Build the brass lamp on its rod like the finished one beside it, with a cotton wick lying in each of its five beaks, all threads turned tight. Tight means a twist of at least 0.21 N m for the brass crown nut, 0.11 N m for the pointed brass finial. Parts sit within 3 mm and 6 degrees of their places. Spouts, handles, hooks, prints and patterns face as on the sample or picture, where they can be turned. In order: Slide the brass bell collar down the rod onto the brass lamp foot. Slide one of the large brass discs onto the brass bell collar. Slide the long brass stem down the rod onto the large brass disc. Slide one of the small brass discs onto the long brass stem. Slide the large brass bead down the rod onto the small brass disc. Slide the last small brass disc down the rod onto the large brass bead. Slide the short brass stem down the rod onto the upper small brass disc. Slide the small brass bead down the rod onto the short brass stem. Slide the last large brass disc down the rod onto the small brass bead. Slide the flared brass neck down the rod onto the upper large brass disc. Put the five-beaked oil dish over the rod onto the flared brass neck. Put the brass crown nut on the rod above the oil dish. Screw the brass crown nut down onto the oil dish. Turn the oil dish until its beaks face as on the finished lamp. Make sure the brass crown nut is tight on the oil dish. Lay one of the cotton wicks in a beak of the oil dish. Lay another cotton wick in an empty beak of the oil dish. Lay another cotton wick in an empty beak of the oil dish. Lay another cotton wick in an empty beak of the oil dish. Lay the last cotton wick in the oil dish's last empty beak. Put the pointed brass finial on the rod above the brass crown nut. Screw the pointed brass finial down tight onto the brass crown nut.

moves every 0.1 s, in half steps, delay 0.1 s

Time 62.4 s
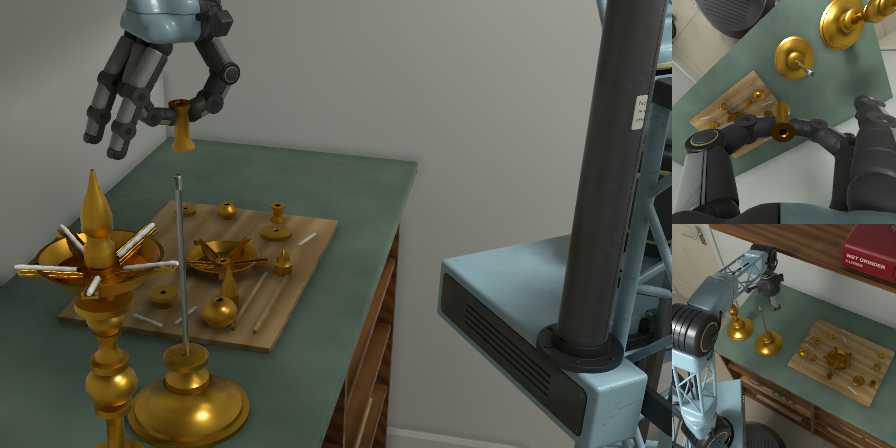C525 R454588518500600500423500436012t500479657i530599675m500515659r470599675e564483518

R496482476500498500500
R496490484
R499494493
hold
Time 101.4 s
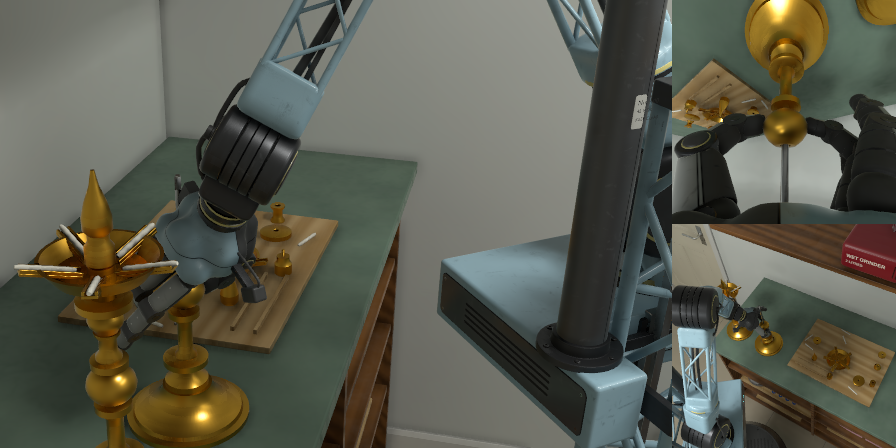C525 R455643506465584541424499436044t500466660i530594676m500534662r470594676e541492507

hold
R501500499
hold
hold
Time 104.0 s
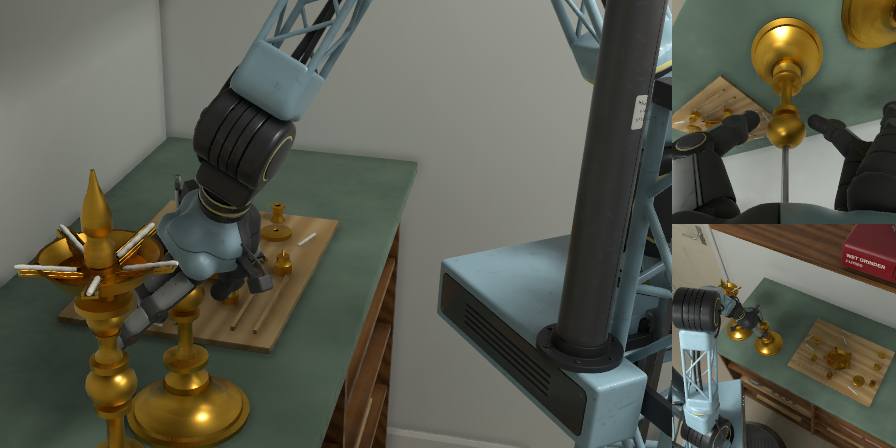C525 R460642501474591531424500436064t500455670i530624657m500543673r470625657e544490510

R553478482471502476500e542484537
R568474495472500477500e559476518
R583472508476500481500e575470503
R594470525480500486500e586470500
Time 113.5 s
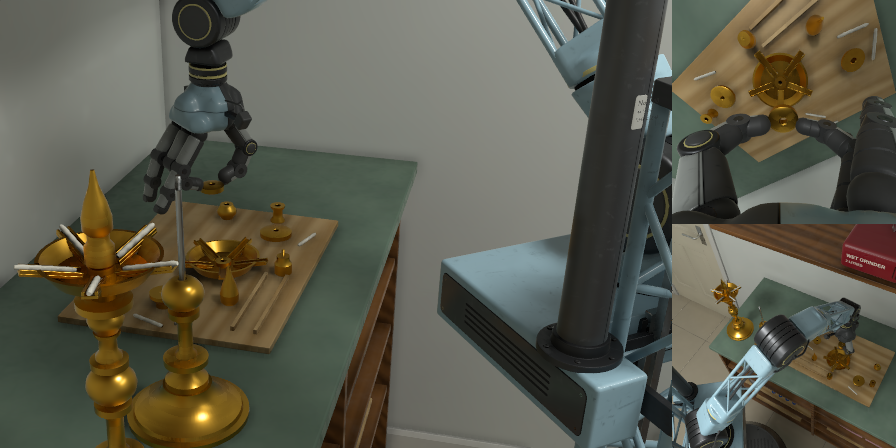C525 R454643598499600501422500437031t500471659i530608670m500525661r470595676e543507565

R520444403
R517444403
R511444403
R508442403
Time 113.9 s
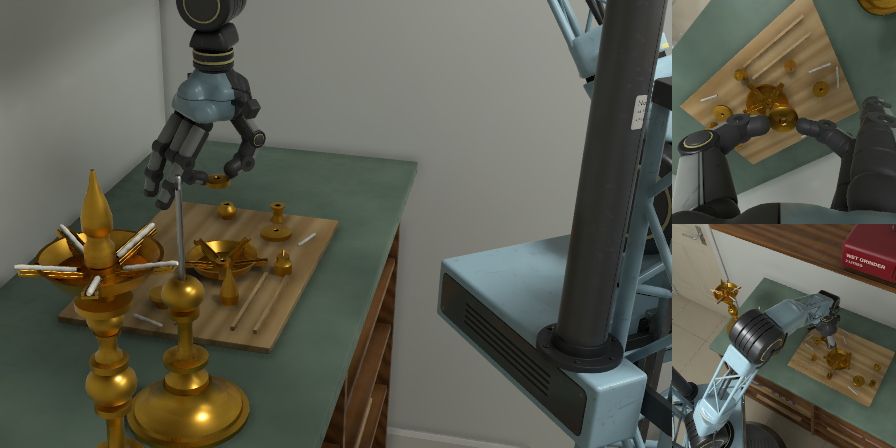C525 R458633580500600501422500437031t500471659i530608670m500525661r470595676e549499555

R504442404
R500440405497498500500
R497440405
R493438407
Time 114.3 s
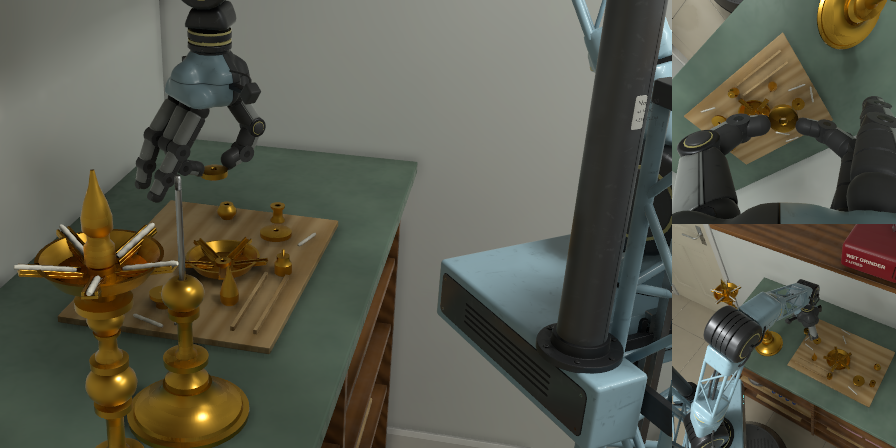C525 R459619558499600501423500437031t500471659i530608670m500525661r470595676e557490540

R490438407
R486438408
R484438409
R481440412
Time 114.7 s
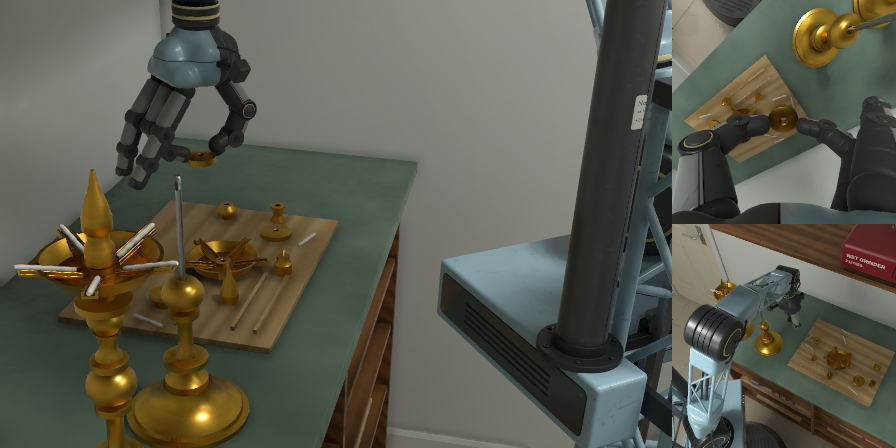C525 R457608540499600501423500437031t500471659i530608670m500525661r470595676e560486532

R481444418499498499500
R483450430
R484456440
R488466450
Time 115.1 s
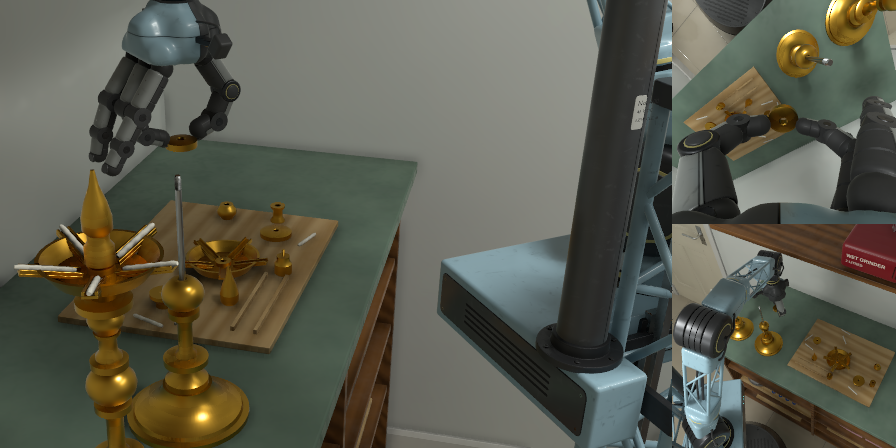C525 R453596522500600500423500436031t500471659i530608670m500525661r470595676e561485525

R492474463
R495482477
R497490489
R500496494
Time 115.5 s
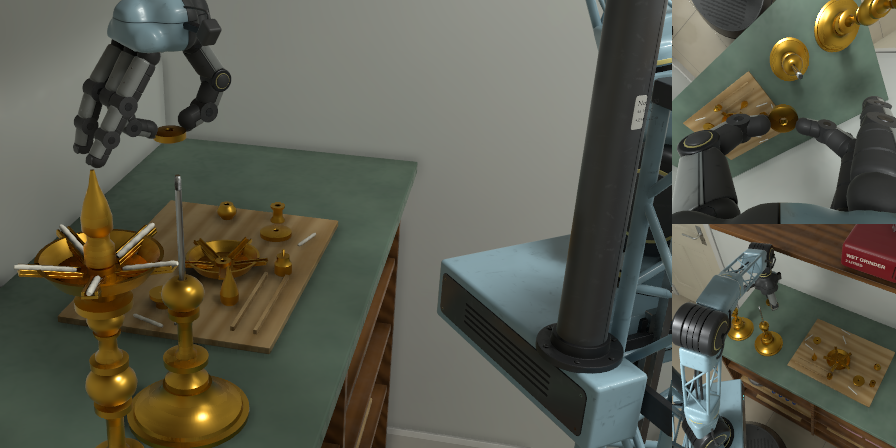C525 R452592517500600500423500436031t500471659i530608670m500525661r470595676e561484524

R500498497
hold
R500498500
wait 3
R504502490
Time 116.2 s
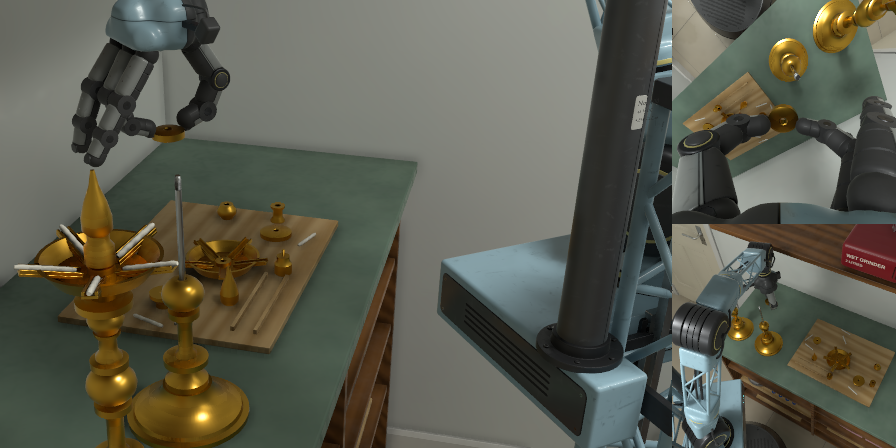C525 R452591516500600500423500436031t500471659i530608670m500525661r470595676e561484524

R507504479
R512506466
R513508459
R515510458
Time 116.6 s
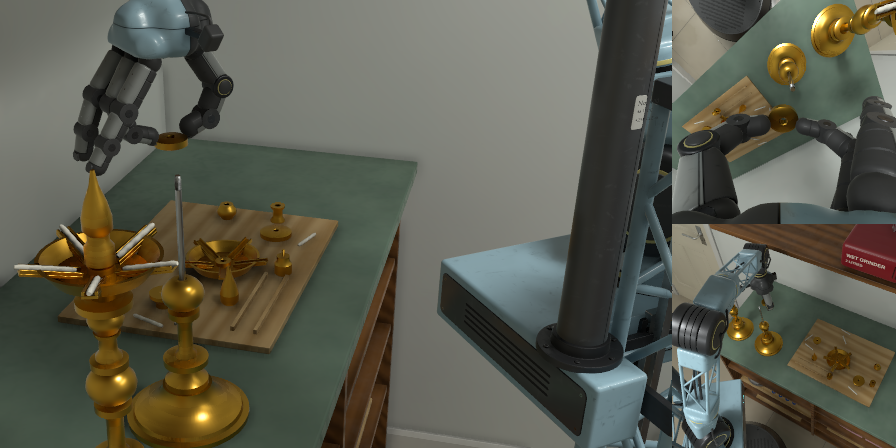C525 R454593510500600500423500436031t500471659i530608670m500525661r470595676e562484522

R513510462
R510512473
R506514486
R503516494
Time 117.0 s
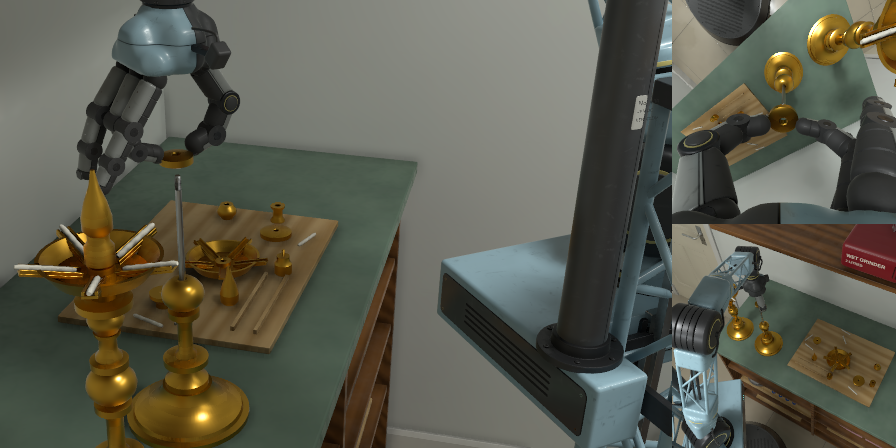C525 R456595504500600500423500436031t500471659i530608670m500525661r470595676e562484520

R501516499
R500518500
R500518500
R500520500501500501500
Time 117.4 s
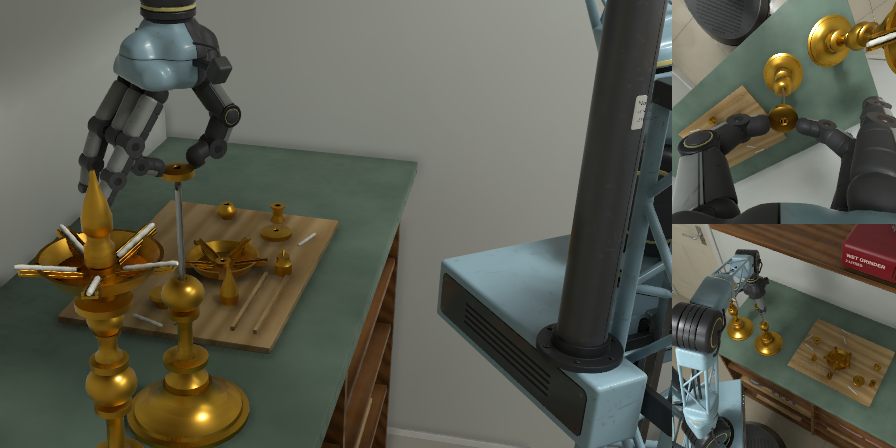C525 R456600504500600500423500436031t500471659i530608670m500525661r470595676e561484521

R501522501504500504500
R501524499508500509500
R503526497514500512500
R503526497515500513500
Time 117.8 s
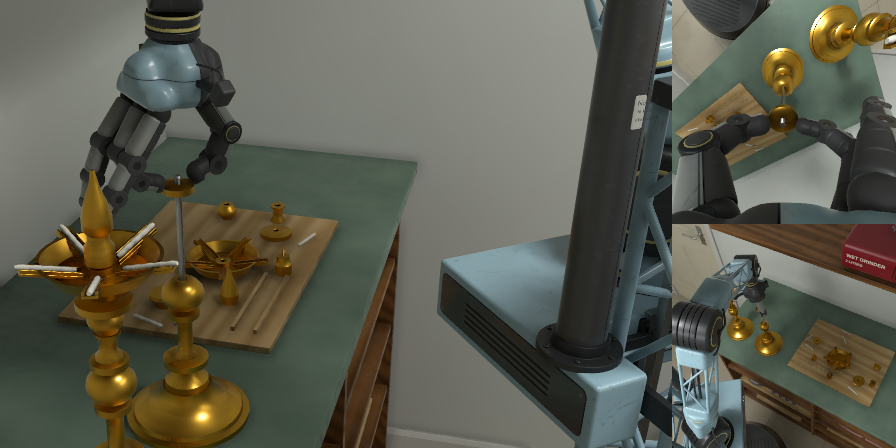C525 R456605504495600506423500436031t500471659i530608670m500525661r470595676e561484519

R501526499515500513500
R503528497515500513500
R503528497517500514500
R501528499517500514500
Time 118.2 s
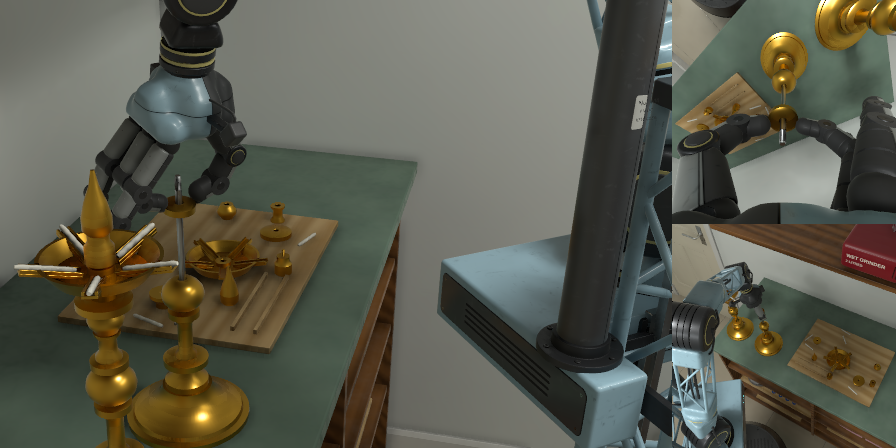C525 R456610504487598516423500436031t500471659i530608670m500525661r470595676e562483516

R501528499515500513500
R501528499515500513500
R501528499515500513500
R503528497515498513500
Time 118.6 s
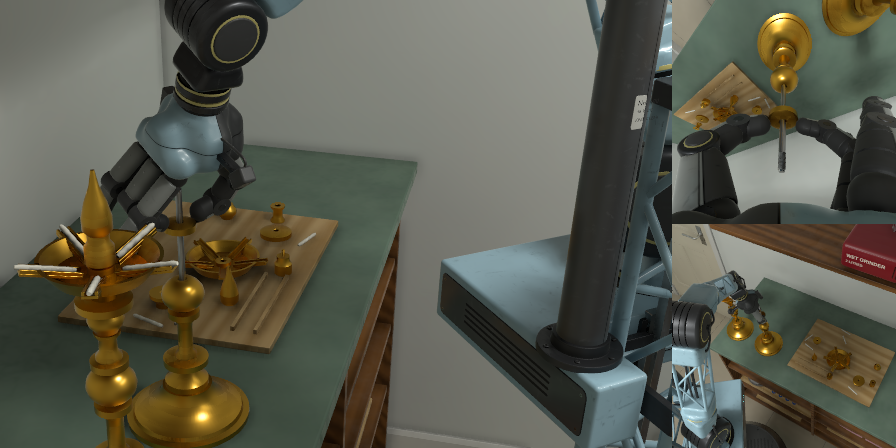C525 R456617504476593528423500436031t500471659i530608670m500525661r470595676e561483512

R501528499515500513500
R501530499514500512500
R500532497511500509500
R501540499507500504500
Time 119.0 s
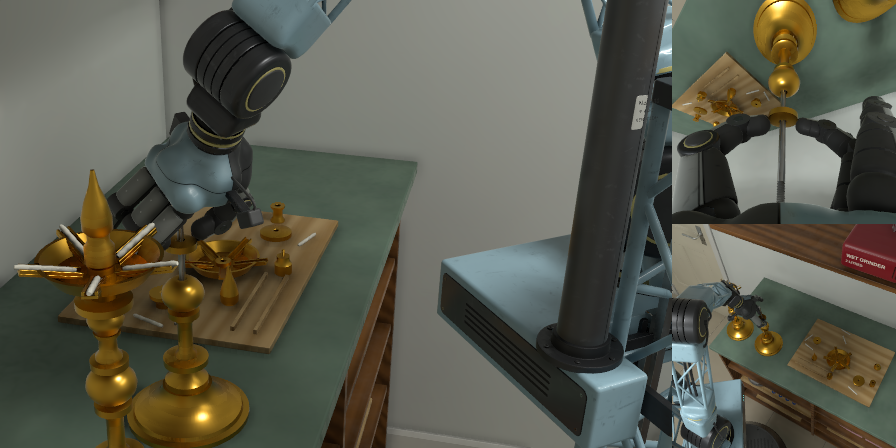C525 R456623504469588536423500436031t500471659i530608670m500525661r470595676e558484509

R500544500503500503500
R500538500
R501526499
R500514500
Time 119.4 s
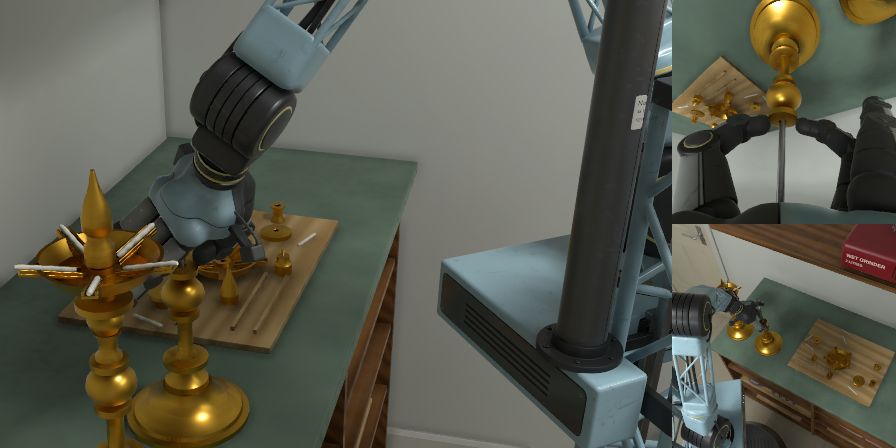C525 R456632503468587538423500436031t500471659i530608670m500525661r470595676e551487508

R500508500
hold
hold
R500506500t500509496m500487495
Rt500500501m500499500
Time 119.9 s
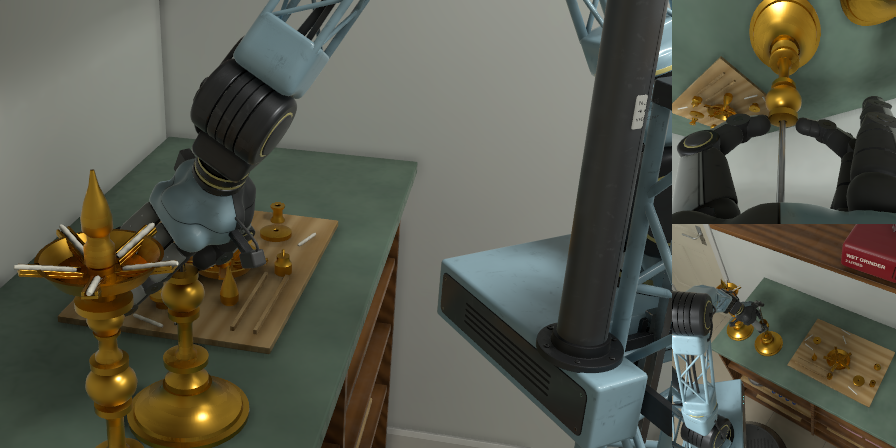C525 R456632504468587538423500436031t500471659i530608670m500525661r470595676e550487508

R500504500t500499500m500501500
Rt500499500
Rt500498500m500502500
Ri500501499m500502500r500502499
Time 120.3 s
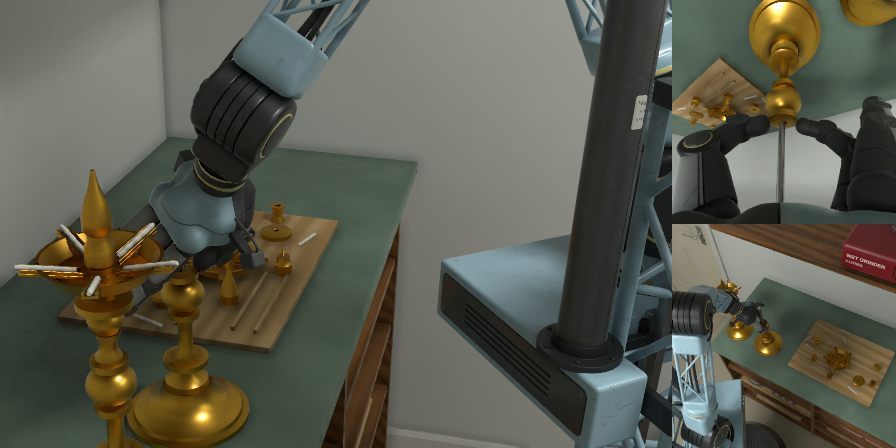C525 R456633503468587538423500436033t500470659i530608670m500526661r470595676e550487508

Rt500494500i500502499m500506500r500504498
Rt500493499i500509493m500507499r500516492
Rt500495499i500511492m500505499r500520489
Rt500499499i500510492r500516490
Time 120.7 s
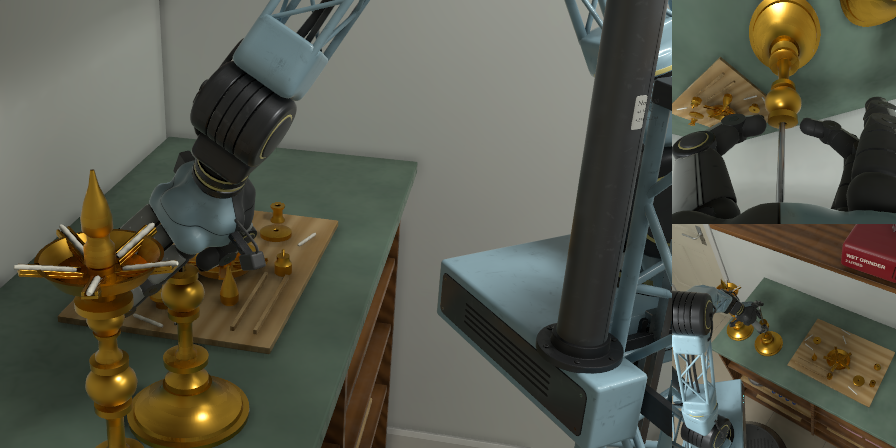C525 R456633503468587538423500436044t500464658i530613667m500531660r470605671e550487508

Ri500509493r500514490
Ri500505495r500510492
Rt500501500i500505496
Ri500505496r500503497
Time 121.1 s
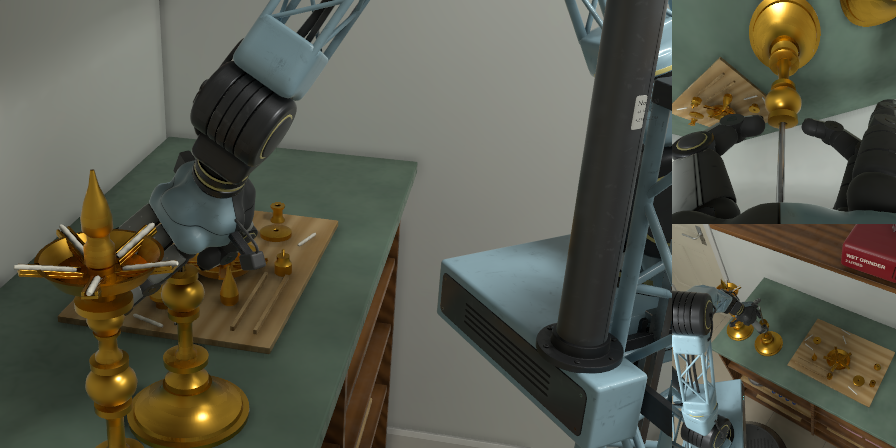C525 R456633503468587538423500436045t500464658i530620661m500533660r470622659e550487508

R503498497499500499500r500503497
R510496490494500494500r500504496
R519492482486500488500
R529488475476500481500
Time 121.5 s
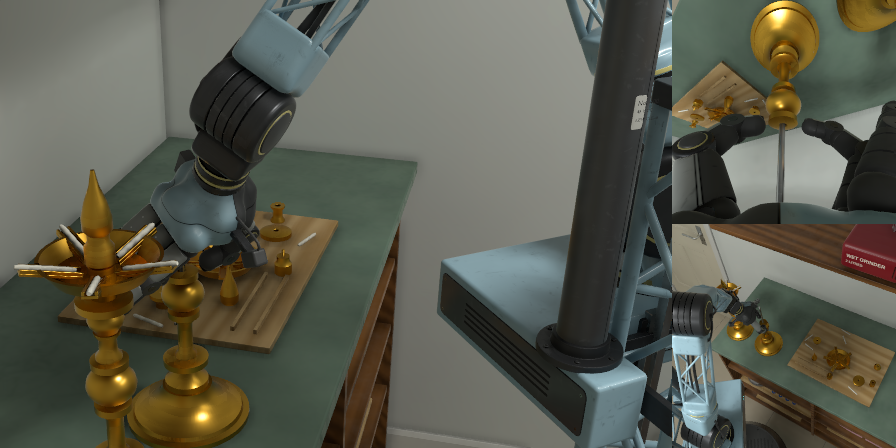C525 R458632501472590534423500436045t500465658i530624657m500533660r470622660e552487509

R539482474472500477500r500505496
R550480480471500476500
R562480495472500477500r500503497
R576478518475500480500
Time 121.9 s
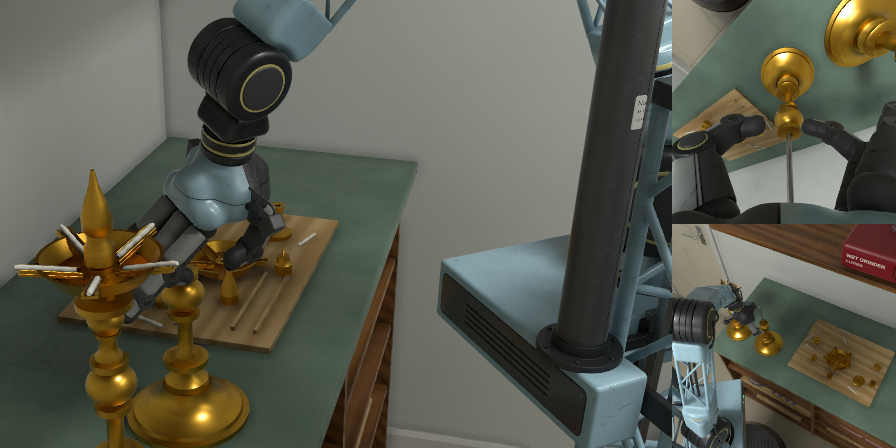C525 R469629497487598516423500436045t500465658i530625657m500533660r470625656e560484515

R587478541479500484500
R591480556485500487500
R588488571489500489500
R579498585490500490500
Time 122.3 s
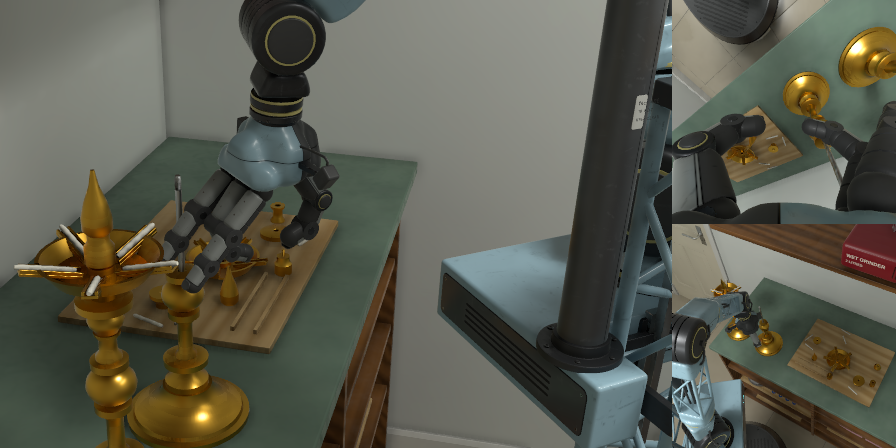C525 R487625508496600504424499435045t500465658i530625657m500533660r470625656e576479515

R564508597492500491500
R545520604
R530530608
R518536608
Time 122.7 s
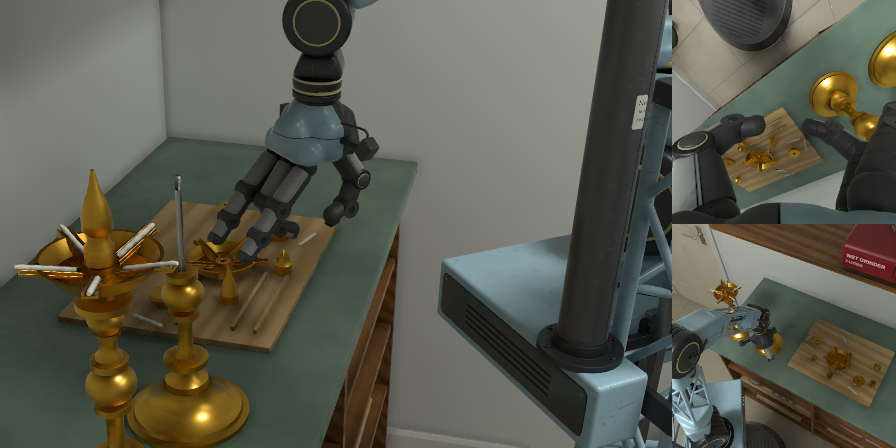C525 R497628529499600500424499435045t500465658i530625657m500533660r470625656e580479518

R508536609
R501538610
R496538610501500499500
R490538607
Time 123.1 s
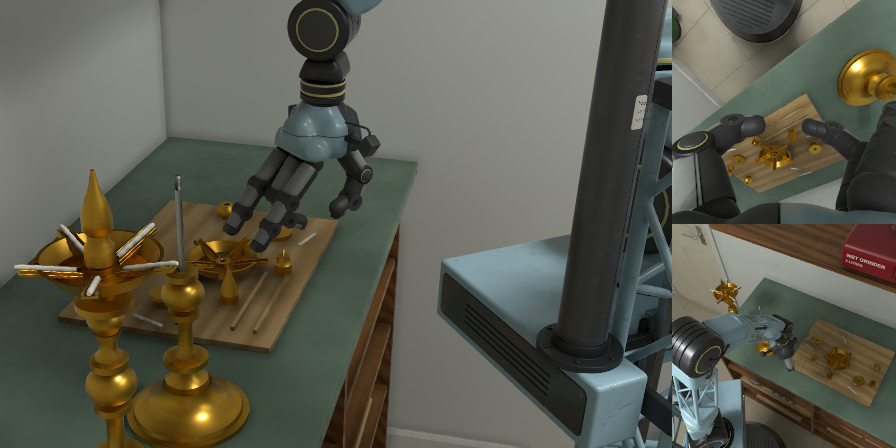C525 R498636552500600499424499435045t500465658i530625657m500533660r470625656e573482531

R484538607
R481538607
R481538610
R480536609
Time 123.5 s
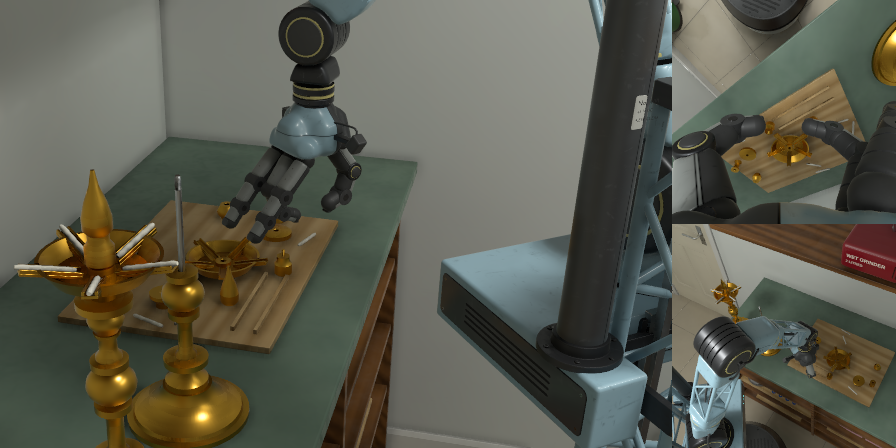C525 R494645575500600499424500435045t500465658i530625657m500533660r470625656e565489547

R480534609
R479534607
R479534607
R479532607
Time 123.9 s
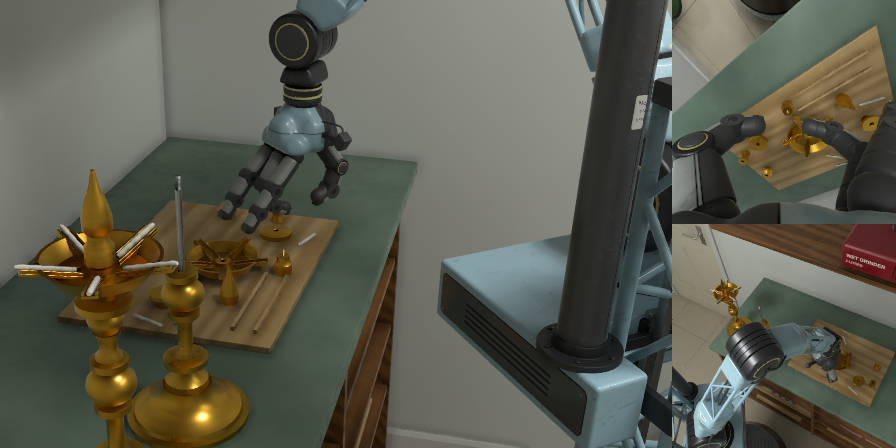C525 R490651595500600499424500435045t500465658i530625657m500533660r470625656e561495559

R477530609
R479530610
R480532609
R479532607
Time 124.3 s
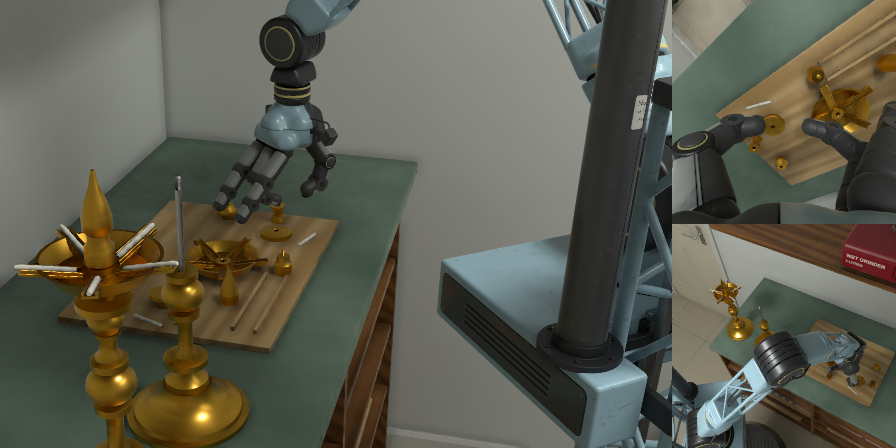C525 R485658618500600499424500435045t500465658i530625657m500533660r470625656e556506574

R479530604
R480528597e479554548
R483524586
R485518568
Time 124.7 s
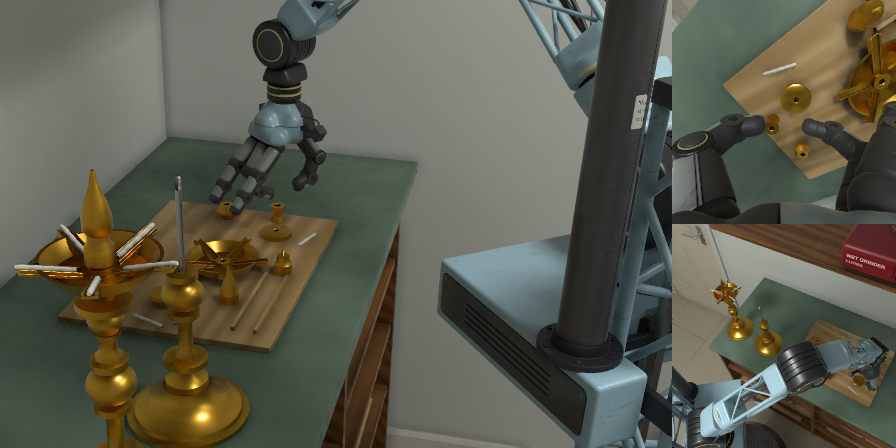C525 R480665641500600499424500435045t500465658i530625657m500533660r470625656e551521589

R489514549
R494508531
R496504515
R498502507
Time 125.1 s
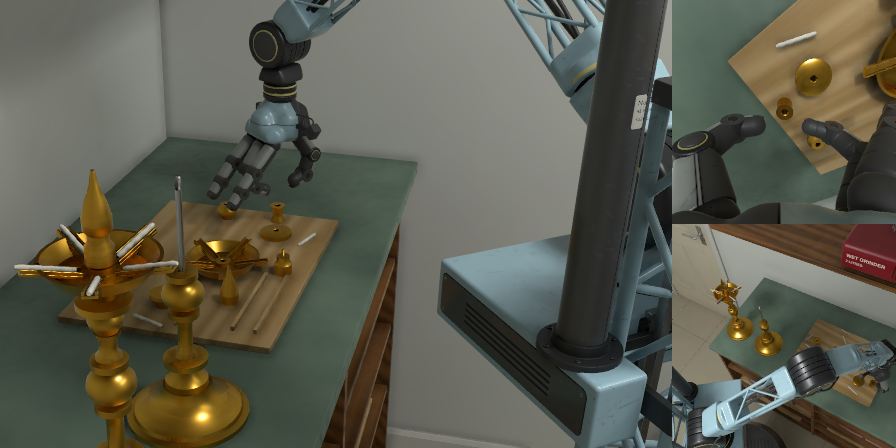C525 R479667649500600500424500435045t500465658i530625657m500533660r470625656e550526593

hold
hold
hold
hold
R499508499t500504500m500497500
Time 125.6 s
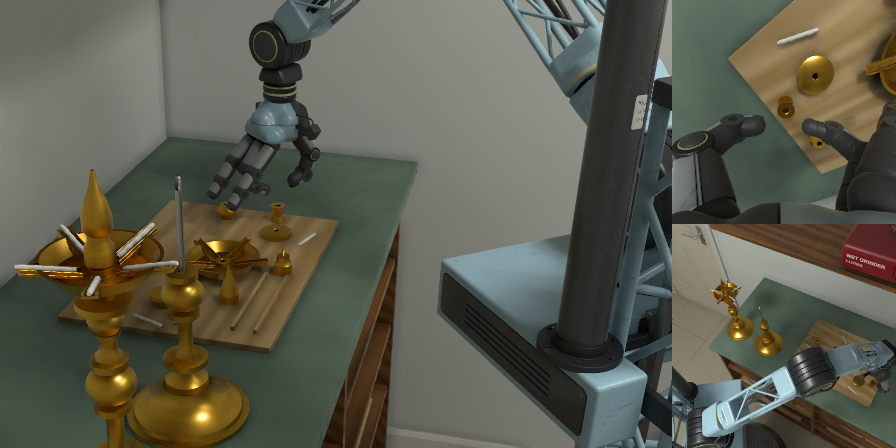C525 R479667650500600500424500435045t500465658i530625657m500533660r470625656e550527593

R499518499t500503500m500498500r500499501
R497530497t500506499i500497503m500493498r500495504
R497540497t500502500i500500499m500498500r500500501
R499544499t500502499i500499500m500497499r500500501
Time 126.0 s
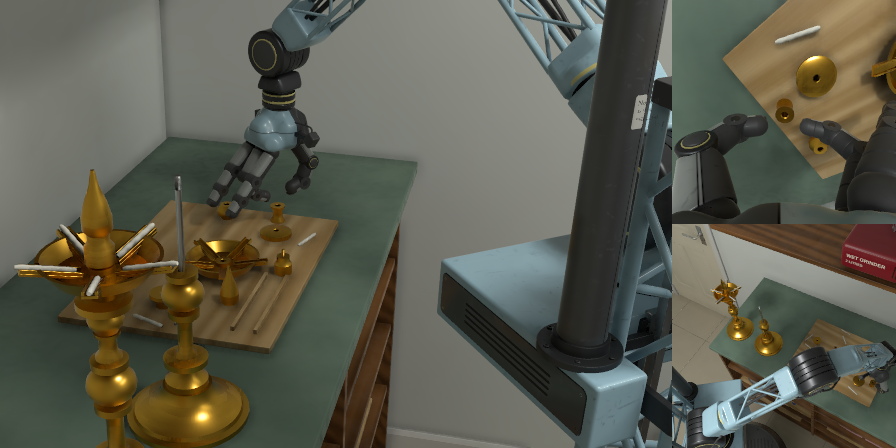C525 R478673649500600500424500435035t500469657i530623659m500528659r470622659e548530594

R500540500t500505499i500496503m500493498r500495504
R501526501t500499500i500502499m500499500r500501499
R501516499t500499501m500502501
R500510500m500504502
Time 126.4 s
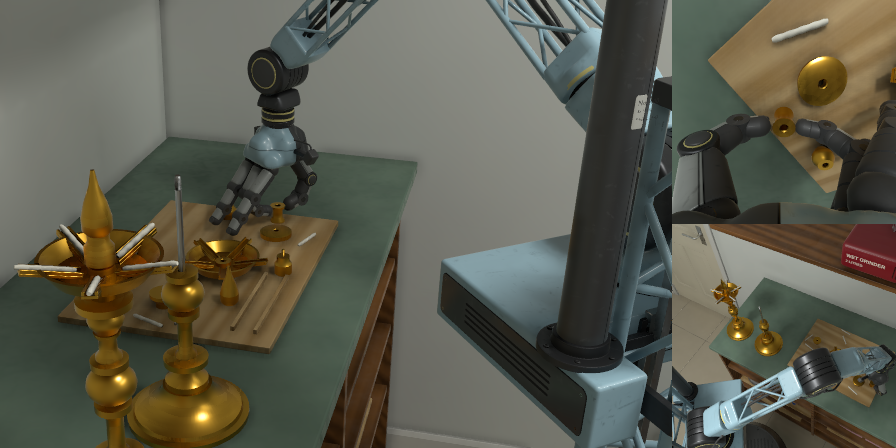C525 R478679649500600500424500435032t500470657i530624657m500526659r470619662e547533596

R500506500r500503497
Rr500503497
R500500500
Rr500503497
hold
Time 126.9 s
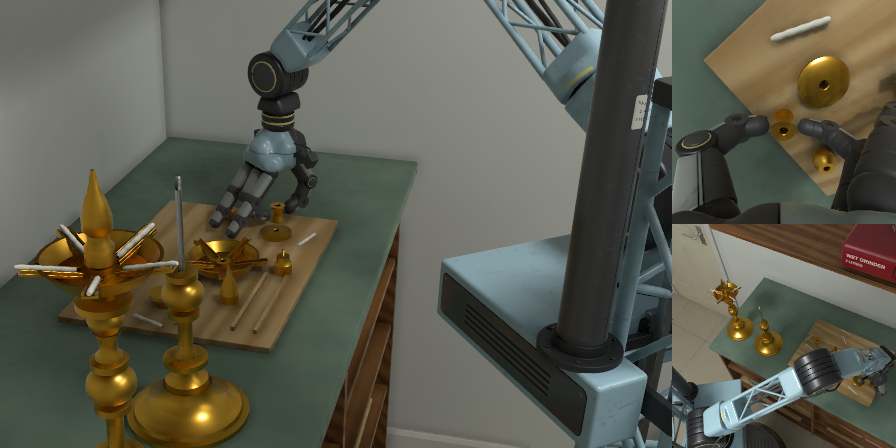C525 R478680649500600500424500435036t500469658i530624657m500528660r470617663e546534596

Rt500502500m500498500r500506494
Rt500505500m500495500
Rt500505500
Rt500504500m500495500
Rt500503500m500495500
Rt500503500m500495500
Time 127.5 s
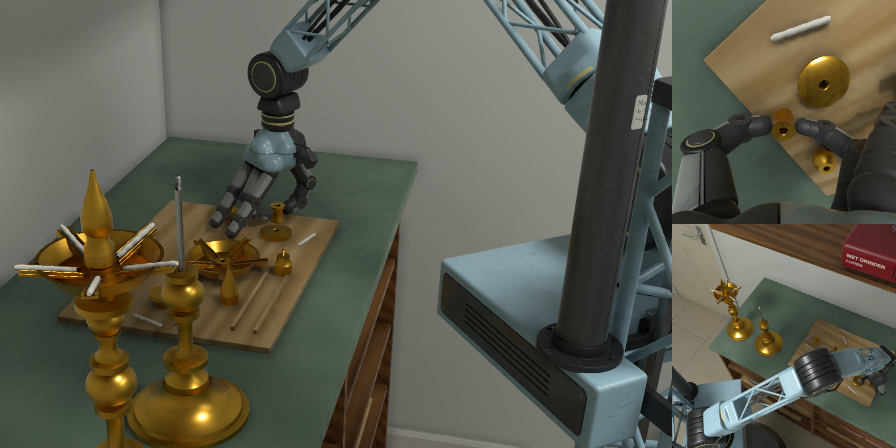C525 R478680649500600500424500435026t500474658i530624657m500523660r470619662e546534596

Rt500503500m500495500
Rt500504500m500495500
Rt500504500m500495500
Rt500501498m500497498
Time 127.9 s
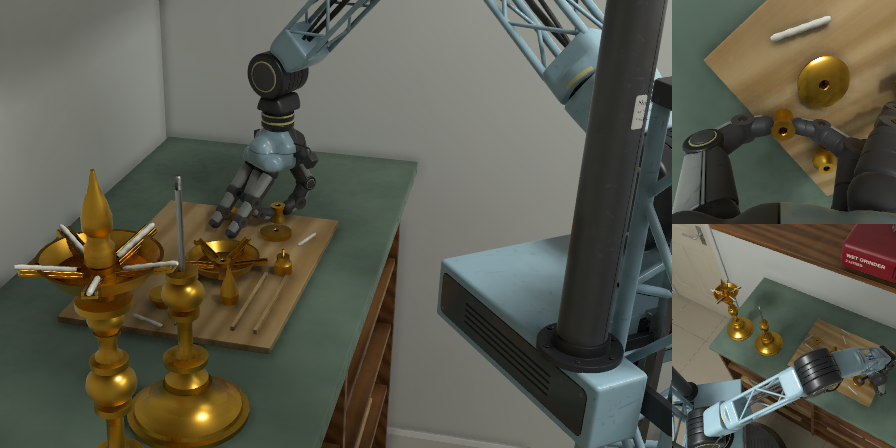C525 R478680649500600500424500435018t500477658i530624657m500518660r470619662e546534596

Rt500506496i500497502m500489494r500503498
Rt500511493i500493506m500482489r500499501
Rt500512493i500491508m500481488r500495504
Rt500514493i500492506m500480489r500492506
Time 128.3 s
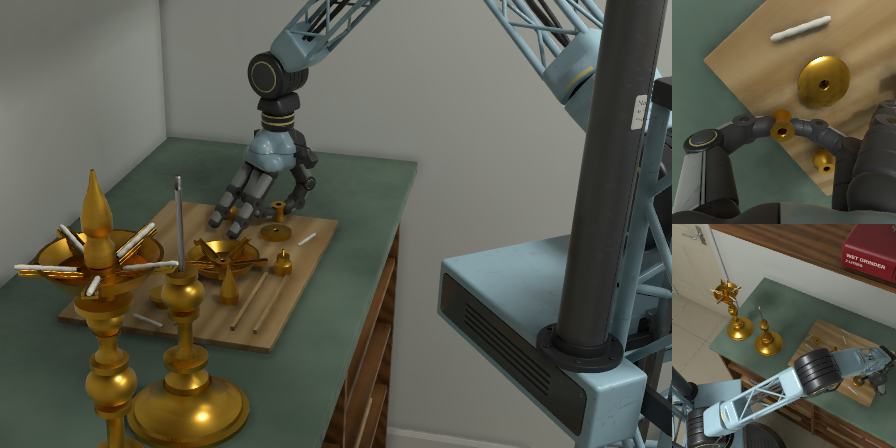C525 R478680649500600500424500435013t500478657i530617663m500515658r470619662e546534596

Ri500494504r500492506
Ri500495504r500494505
Ri500494504r500493504
Ri500494504r500496502
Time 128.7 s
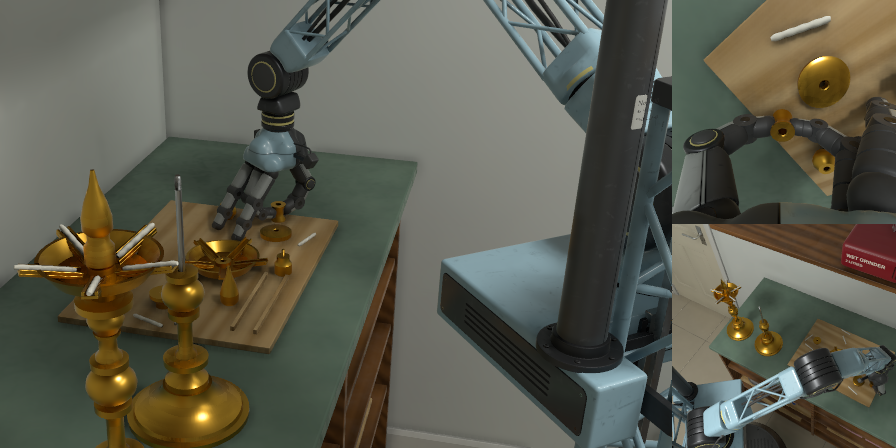C525 R478680649500600500424500435013t500479657i530610669m500515659r470611668e546534596

R501496499
R503492500
R501478501
R500464497
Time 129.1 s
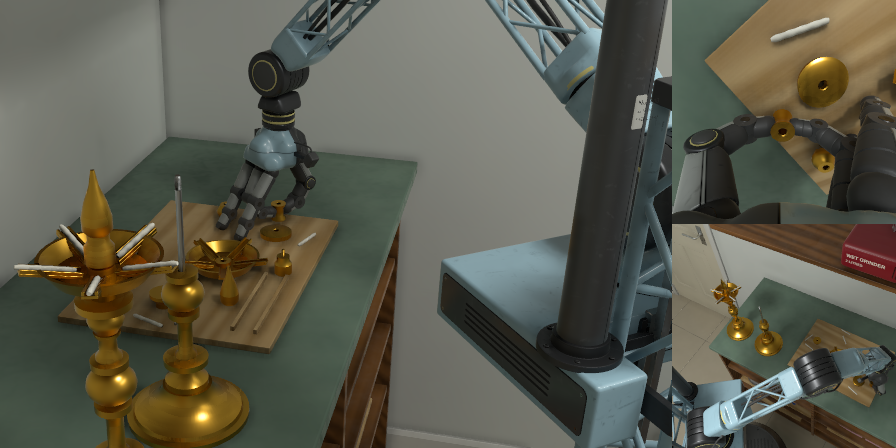C525 R478679649500600500424500435013t500479657i530605672m500515659r470602674e547532596

R496452482
R492446463
R487442438
R484442418
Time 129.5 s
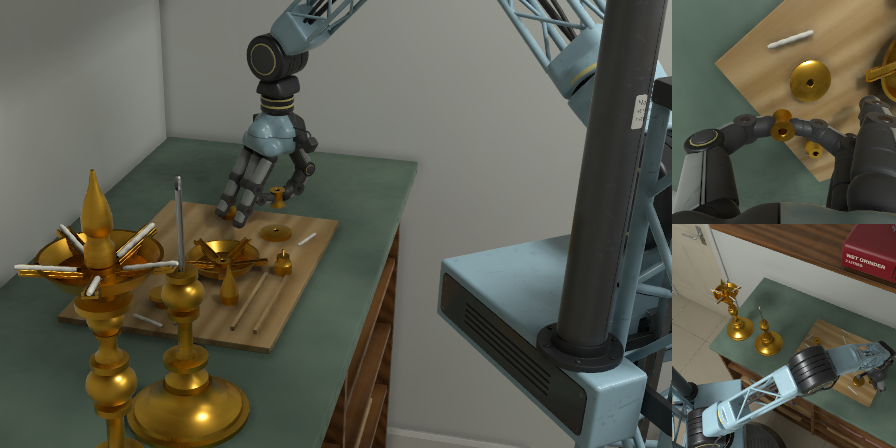C525 R477669644500600500424500435013t500479657i530605672m500515659r470602674e549524589

R483444405
R482444404
R482444404
R480444405
